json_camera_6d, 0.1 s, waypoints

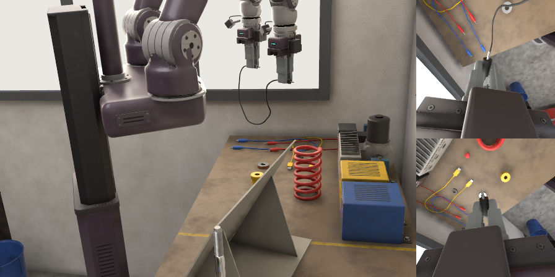R 224 -176 1390, 7 93 36, -74 29 -61, 13. L 150 -253 1613, 6 94 35, -74 28 -62, 12. Base. Camera 1450, -7 -94 -35
{"right": {"position": [0.224, -0.176, 1.390], "rotation": [0.674, 0.221, -0.705, -0.736, 0.290, -0.612], "gripper": 0.013}, "left": {"position": [0.150, -0.253, 1.613], "rotation": [0.673, 0.217, -0.707, -0.737, 0.278, -0.617], "gripper": 0.012}, "base": [0.000, 0.000, 0.000]}

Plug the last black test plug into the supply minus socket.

{"right": {"position": [0.235, -0.183, 1.308], "rotation": [0.992, -0.023, -0.124, -0.108, 0.358, -0.928], "gripper": 0.000}, "left": {"position": [0.150, -0.271, 1.564], "rotation": [0.992, -0.021, -0.123, -0.107, 0.354, -0.929], "gripper": 0.000}, "base": [0.000, -0.001, 0.000]}
